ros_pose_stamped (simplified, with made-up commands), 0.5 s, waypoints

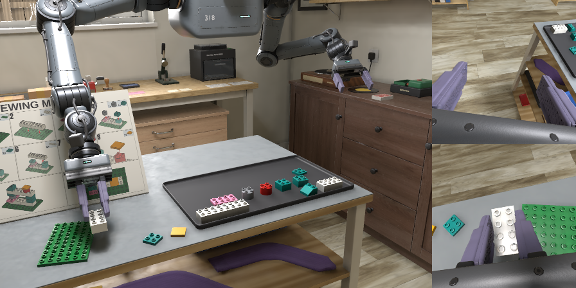R 573 -562 77, 72 -2 -70, -3 -100 0, 30. L 295 395 202, 82 -27 -51, -34 -94 -5, 94. Base. Camera 1356 -631 471, -86 39 -32, 42 91 -3
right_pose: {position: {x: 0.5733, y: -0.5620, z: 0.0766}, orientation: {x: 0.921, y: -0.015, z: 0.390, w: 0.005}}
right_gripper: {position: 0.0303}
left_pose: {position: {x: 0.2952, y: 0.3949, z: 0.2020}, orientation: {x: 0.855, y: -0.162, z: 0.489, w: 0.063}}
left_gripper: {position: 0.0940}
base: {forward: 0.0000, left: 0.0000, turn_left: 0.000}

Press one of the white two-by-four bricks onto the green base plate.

right_pose: {position: {x: 0.5708, y: -0.6267, z: 0.0575}, orientation: {x: 0.913, y: -0.118, z: 0.386, w: 0.048}}
right_gripper: {position: 0.0000}
left_pose: {position: {x: 0.2952, y: 0.3953, z: 0.2022}, orientation: {x: 0.855, y: -0.162, z: 0.489, w: 0.063}}
base: {forward: 0.0000, left: -0.0001, turn_left: 0.000}
